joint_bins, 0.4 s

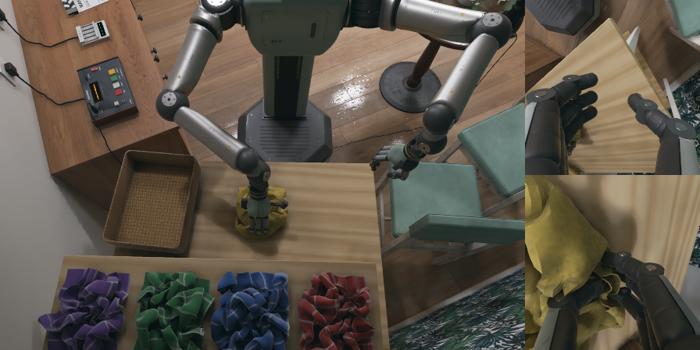R joints 79 27 -93 86 -58 -40 138, 699 -104 776, 60 0 -80, 80 1 60, 0, tips 0 -11 146, 23 -5 144, 0 7 149, -23 -5 145. L joints 122 55 -125 101 -70 28 5, 515 307 901, -5 -25 -97, 64 73 -23, 36, tips 0 28 145, 23 -26 146, 0 -26 147, -23 -26 146. Torso joints 632. Base. Camera 991 -54 2008, -38 -3 -93, -2 100 -3

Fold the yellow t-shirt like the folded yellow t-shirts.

126 125 129 141 116 118 146 0 128 128 128 128 128 128 128 128 128 128 128 128 128 128 128 128 128 128 128 73 128 128 128 128 128 128 128 128 128 128 128 128 128 147 115 128
